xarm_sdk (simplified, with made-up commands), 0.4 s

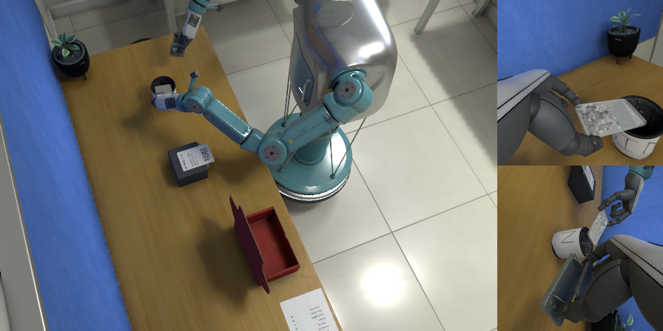R 531 -270 143, 46 -19 -87, 39 92 0, 43, tips 15 10 125, 15 90 125, 6 46 63. L 633 -19 142, -1 -52 -85, -100 3 0, 34, tips 16 -13 124, 16 -80 125, 6 -45 63. Base. Camera 670 928 1600, -16 -40 -90, -97 25 6
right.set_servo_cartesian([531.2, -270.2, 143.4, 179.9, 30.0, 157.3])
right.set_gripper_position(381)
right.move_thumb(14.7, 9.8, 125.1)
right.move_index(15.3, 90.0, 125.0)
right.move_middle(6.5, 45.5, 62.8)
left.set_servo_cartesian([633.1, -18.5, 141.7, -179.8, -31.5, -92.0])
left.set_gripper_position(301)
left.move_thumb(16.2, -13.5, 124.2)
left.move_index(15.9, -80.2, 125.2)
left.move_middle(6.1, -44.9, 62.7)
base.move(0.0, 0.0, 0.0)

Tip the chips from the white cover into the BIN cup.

right.set_servo_cartesian([531.0, -270.3, 143.6, 179.8, 30.0, 157.3])
right.set_gripper_position(262)
right.move_thumb(18.4, 28.4, 122.9)
right.move_index(16.3, 65.6, 123.8)
right.move_middle(6.5, 46.7, 59.3)
left.set_servo_cartesian([648.5, -40.8, 160.4, -179.7, -13.6, -104.2])
left.set_gripper_position(165)
left.move_thumb(18.2, -40.4, 118.5)
left.move_index(18.2, -53.0, 119.4)
left.move_middle(6.1, -44.9, 62.6)
base.move(0.0, 0.2, 0.0)
